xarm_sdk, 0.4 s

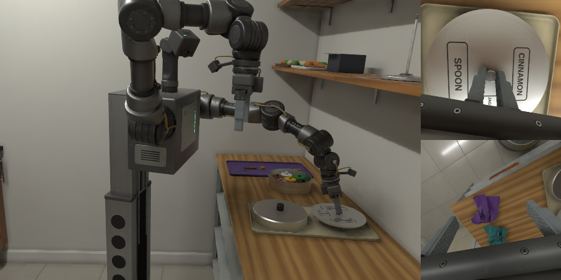R 378 -400 465, 0 0 -100, 0 100 0, 110. L 735 68 59, 34 0 -94, 0 -100 0, 17. Base. Camera 468 -1245 624, -19 95 -24, 98 21 5
right.set_servo_cartesian([377.9, -399.6, 464.5, 180.0, -0.1, 180.0])
right.set_gripper_position(850)
left.set_servo_cartesian([734.6, 67.5, 58.7, -179.8, -20.0, -0.1])
left.set_gripper_position(132)
base.move(0.0, 0.0, 0.0)

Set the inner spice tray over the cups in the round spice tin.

right.set_servo_cartesian([376.9, -399.4, 464.9, 180.0, 0.0, 180.0])
left.set_servo_cartesian([707.2, 116.3, 110.2, -179.9, -20.2, 17.6])
left.set_gripper_position(0)
base.move(-0.1, 0.0, 0.0)
